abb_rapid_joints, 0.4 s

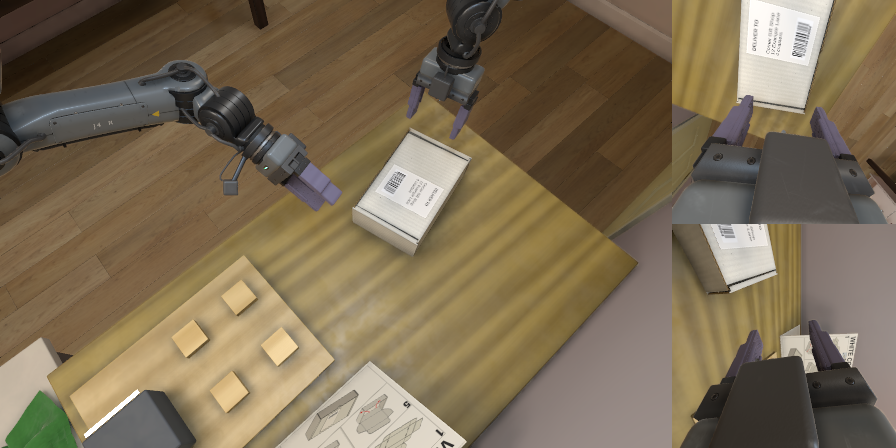R joints -22 37 -60 117 61 -22 -76, 308 -180 175, 86 -1 -50, 50 -2 86, 65. L joints 55 31 -85 98 -68 -25 55, 393 72 166, 0 -22 -98, -100 2 0, 81. Torso joints 787. Base. Camera 525 -438 814, -25 33 -91, 84 53 -4
T_ROB_R: MoveAbsJ [-21.7,36.8,-59.8,116.9,61.4,-21.6,-75.7], vmax, fine, tool0;
T_ROB_R: g_MoveTo 65.4;
T_ROB_L: MoveAbsJ [54.6,31.4,-84.5,97.9,-67.5,-24.6,55.4], vmax, fine, tool0;
T_ROB_L: g_MoveTo 80.6;
Set_torso [786.5];
Set_base [0.0,0.0,0.0];

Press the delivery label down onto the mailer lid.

T_ROB_R: MoveAbsJ [-21.7,36.5,-59.8,116.7,61.7,-21.5,-75.9], vmax, fine, tool0;
T_ROB_R: g_MoveTo 94.0;
T_ROB_L: MoveAbsJ [54.4,33.6,-83.9,99.1,-66.8,-23.3,53.7], vmax, fine, tool0;
T_ROB_L: g_MoveTo 94.0;
Set_base [0.0,0.1,0.0];
